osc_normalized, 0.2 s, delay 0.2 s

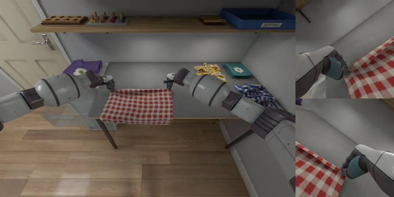R 852 -174 846, 10 1 -100, 99 8 10, 0, tips 21 49 154, 30 60 154, 11 62 155. L 830 288 845, 9 -2 -100, -99 9 -9, 0, tips 25 -57 151, 30 -75 153, 6 -64 154. Base. Head 0 49. Camera 162 0 1494, 66 0 -75, 0 -100 0

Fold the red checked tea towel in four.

[0.088, -0.001, 0.004, 0.000, 0.000, 0.000, 1.00, 0.000, 0.000, 0.000, 0.000, 0.000, 0.000, 0.000, 0.000, 0.000, 0.023, 0.000, 0.001, 0.000, 0.000, 0.000, 1.00, 0.000, 0.000, 0.000, 0.000, 0.000, 0.000, 0.000, 0.000, 0.000, 0.000, 0.000, 0.000, 0.000, 0.000]
